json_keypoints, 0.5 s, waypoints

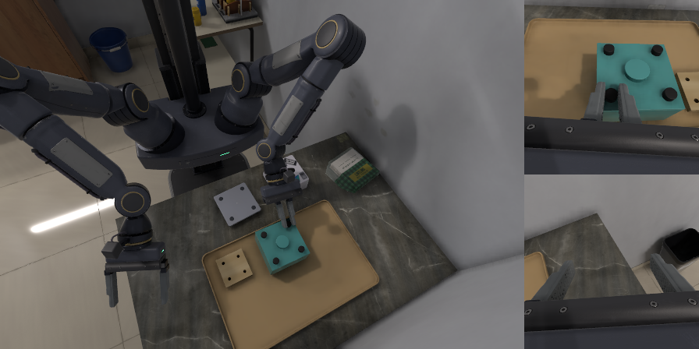R 595 -239 170, 79 -23 -57, -28 -96 0, 99. L 511 167 88, 82 -1 -57, -1 -100 0, 16. Base. Camera 728 -28 818, -47 21 -86, 33 94 5
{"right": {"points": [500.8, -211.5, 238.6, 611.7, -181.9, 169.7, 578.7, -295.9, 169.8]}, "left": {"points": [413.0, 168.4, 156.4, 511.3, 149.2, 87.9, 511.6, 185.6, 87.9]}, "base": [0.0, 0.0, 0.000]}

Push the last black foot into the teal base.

{"right": {"points": [502.4, -211.4, 237.9, 613.2, -181.8, 168.9, 580.1, -295.8, 169.0]}, "left": {"points": [414.3, 168.0, 158.4, 511.6, 156.8, 88.3, 511.7, 177.1, 88.2]}, "base": [0.1, 0.0, 0.000]}
